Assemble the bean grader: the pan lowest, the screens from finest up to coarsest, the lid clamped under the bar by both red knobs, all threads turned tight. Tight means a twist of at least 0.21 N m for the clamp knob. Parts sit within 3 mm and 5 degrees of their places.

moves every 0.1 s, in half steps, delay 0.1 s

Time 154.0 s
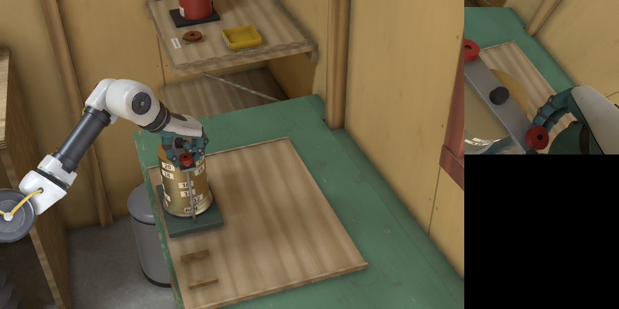C537 R458701516500600499576501565029t515525625i524569625m507568626r490540563l479539558e381683456

R499494501501404501500r500500502
R500494503501404501500r500500502
R500496503501406501500t500504500i500497500l500500501
R499496501503418500500t500505500i500496500m500499500
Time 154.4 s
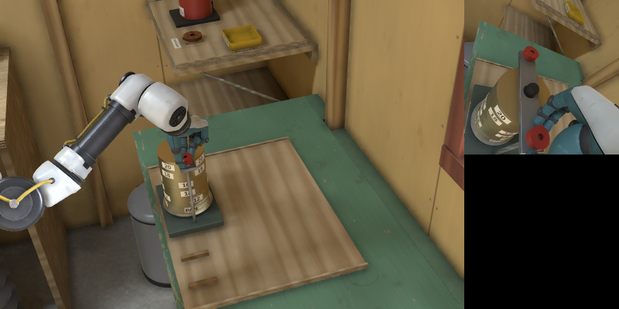C537 R458701516500600499513501599030t515525625i524569625m507570626r490540565l479539559e390673455

R496494501503438500500t500505500i500496500
R496494501500480500500t499500500i500496501
R497496500500526500500t499504499i500499500m500498499
R499496499499564499500t500513497i499497499m500494498r500500498l501501498
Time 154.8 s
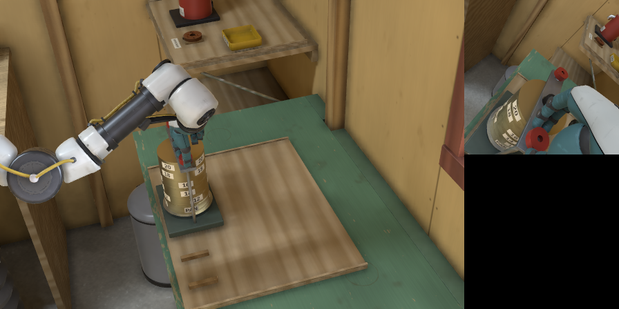C537 R458701516500600500471500596026t516526625i524566626m507569626r490540566l478539560e396669466

R496496498499586499500t502520494i499493497m499491497r500500497
R496496501500594500500t503520494i498490497m499491497l501501497
R497496503501594499500t503517495r500500497
R497496503501596499500t503519494i498489497m500490497r500500497l500500498
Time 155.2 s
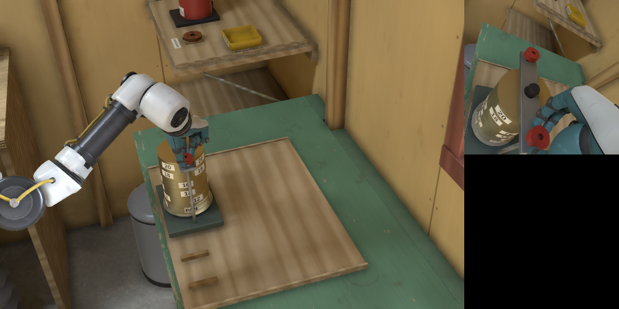C537 R458701516500600499529501596022t515530624i524566625m506567625r490540564l479540558e388675453

R497496503500600500500r500500497l500500498
R499496501500604500500r500500497l500500498
R499496501500604500500r500500497l500501498
R499496501499604501500
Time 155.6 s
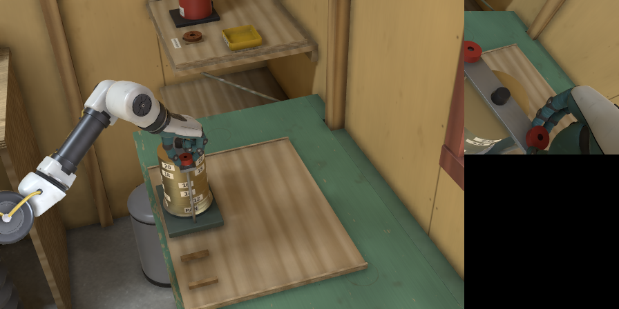C537 R458701516500600501586500550021t515529624i524566625m506566625r491540560l479540555e379685459

R500496500497608500500r500501498l500501498
R500496500497610500500
R497496500499612501500
R497496500499608501500t502516496i499492498m500494498l500500499
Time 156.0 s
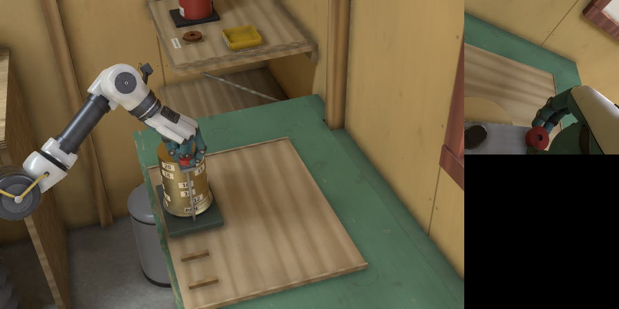C537 R458701516500600501596500473021t516529625i524565625m506565625r491541558l479541553e374690484

R497496500497588500500t500505499i500497499m500498499
R496496498497562500500t500499500i500501500m500501500l500500501
R496496498499532501500t500497500i500504500m500503500l500500501
Rm500503500
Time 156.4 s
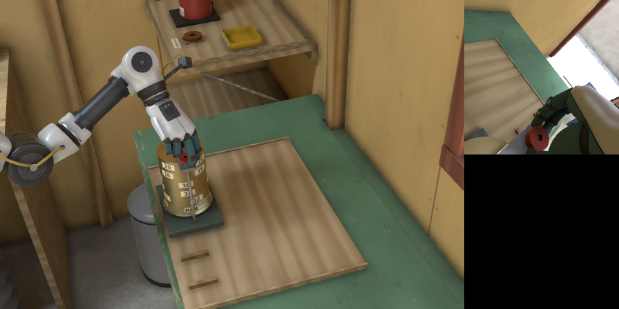C537 R458701516501600500559500419024t515527625i524566625m506566625r491541557l478541552e378683500

R496496498500502500500
R497496500m499500500
Rm500499500
R499496501500494500500
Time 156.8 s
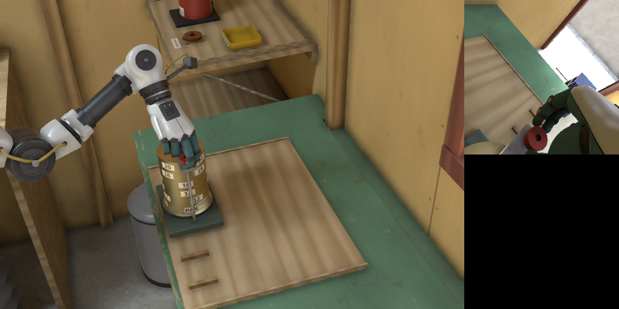C537 R458701516500600500555500416029t515525625i524569625m506569625r491541557l478541553e378682501

R497496500500476500500
R497498500500452500500t500499500r500500502l500500501
R497498500500424500500m500501500r500499504l501498503
R496496498500402500500
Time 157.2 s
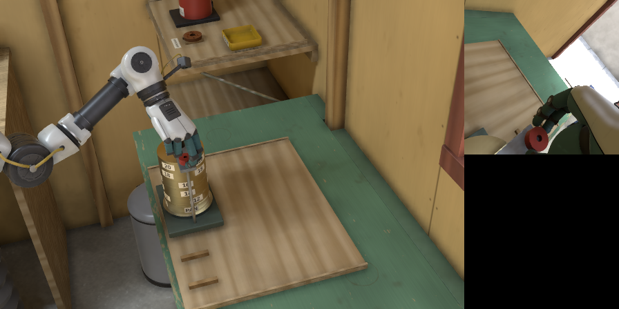C537 R458701516500600500570500428029t515525625i524569625m506568625r491541558l478541553e377685498

R496494498501392499500r500500504l501498503
R497496500501390499500r499501503l500500502
R497496503500392500500t500501500r499501503l500500502
R497496503501394501500r500500502l500500502
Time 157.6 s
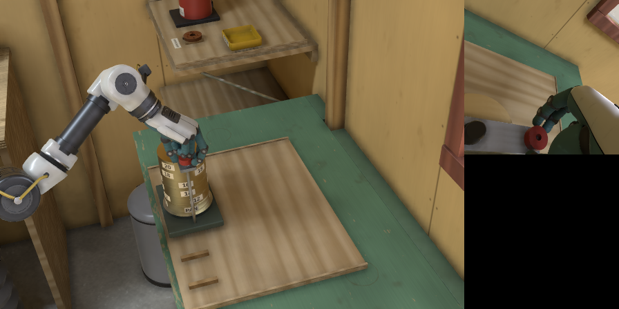C537 R458701516500600499600500498030t515524625i524569625m506569625r490540563l479539557e375690477

R497496503501394501500r500500502
R496496501503396500500l500500502
R496494501503398500500r500500501
R499494501501402501500
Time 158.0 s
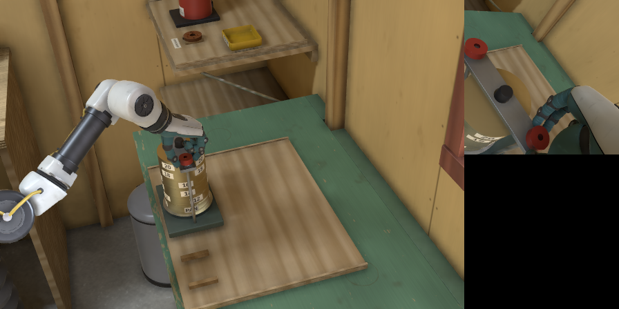C537 R458701516500600499571501570029t515525625i524569625m506569625r490541565l479539559e382682454

R500494500501406501500
R500496500501406501500
R499496501501410501500t500506500i500495500m500495500
R497496503501424501500
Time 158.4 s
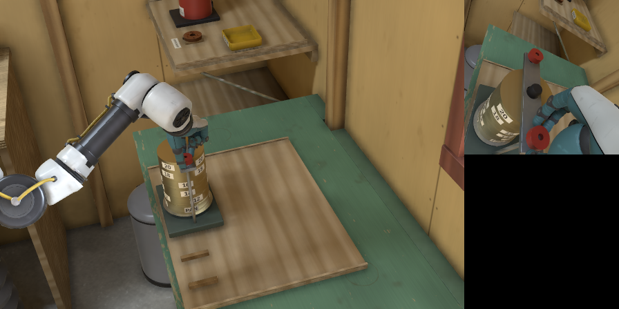C537 R458701516500600499506501600029t515525625i524569625m506569625r490540566l478539560e391673457

R497494503500452500500t500506500i500495500m500495500
R497496500500500500500t499503499i499499500m500499500
R496496498500544500500t499512497i499496499m500497499r500500499l501500499
R496496498499574499500t500519494i499493498m500493497r500500497l501500497
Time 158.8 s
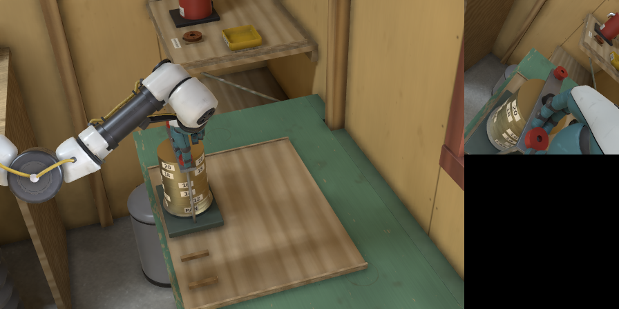C537 R458701516499600500474500597024t516526626i524565626m506566626r490541566l478539560e396669466

R497496500500590497500t502517495
R499496501501594499500r500500497l501500497
R497496503500594500500i498492498m500491497r500500497l501500497
R497496503500598500500m500492497
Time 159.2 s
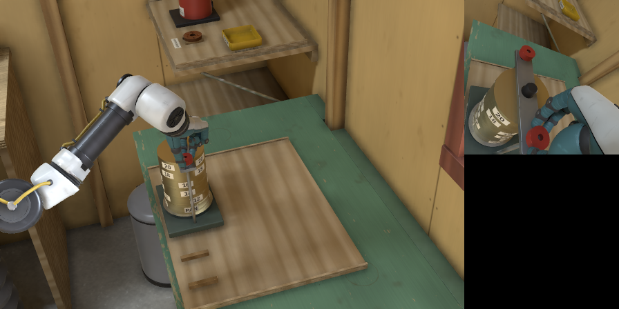C537 R458701516500600500535500594022t515529625i525565626m506567626r490540563l479539557e387675452

R499496501500602500500t503517495m500491496r500500497l500500498
R499496501500604500500t503520494i498490497m499490496l500500498
R499496501499606499500m499489496r500501497
R499496501497606500500t503521493l500501498
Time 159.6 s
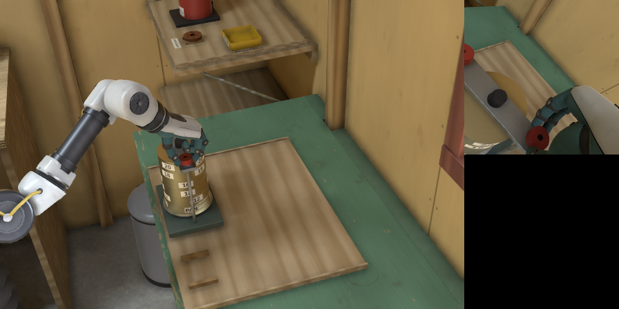C537 R458701516500600501590500543022t515529625i524565626m506566625r491540559l479539554e378687461

R499496499499608501500m500490496
R499496499499608501500t502521493m500491496r499501498
R499496499497610500500
R497496500497600500500t500512497i499494498m500495498r500501500
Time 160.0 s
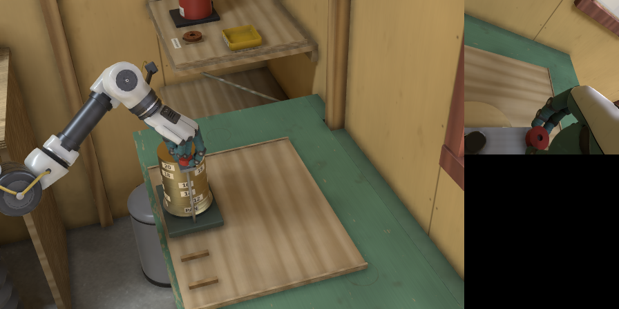C537 R458701516500600501593501464021t516529625i524565626m506565625r490541557l479540552e374689487

R496494498497578500500t500501500i500499500m500499500r501500501
R496494498499540501500t500498500i500502500m500502500
R496496498500490500500t500497500i500504500m500504500
R496496498500446500500
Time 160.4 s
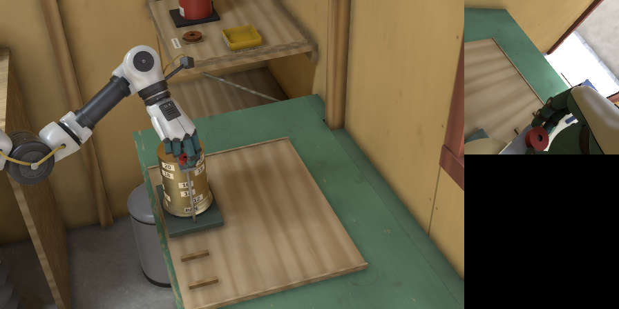C537 R458701516500600500559500420024t516527625i524566626m506566625r491542557l479540552e378683500

R496496498500412500500m500501500
R497496500500396500500
R499496501500392500500t500499500r500499501l500500501
R499496501501390499500r499499504l500500503
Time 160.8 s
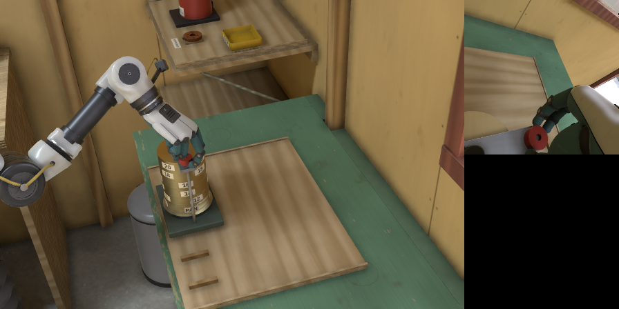C537 R458701516500600500594500465029t516525625i524569625m506569625r491542557l479540552e374689487

R497496503501394499500t499500500l500499503
R496496501500394500500m501500500l500499505
R496496501501396501500r500500502
R497496503503398503500r500500502l500500504
